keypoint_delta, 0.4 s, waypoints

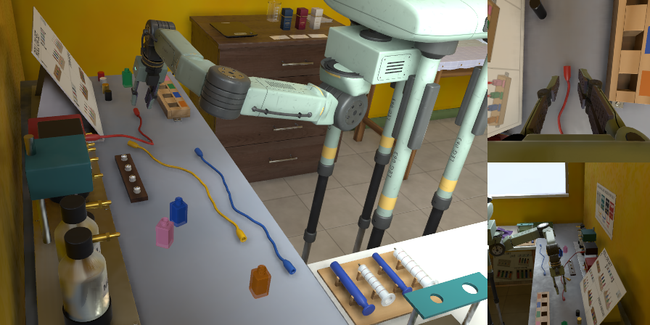R -259 613 1306, -28 92 26, 90 15 42, 33. Base. Camera 674, 5 53 85, 100 -9 0

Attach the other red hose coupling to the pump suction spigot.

R459529525555523467544508466 B500500500
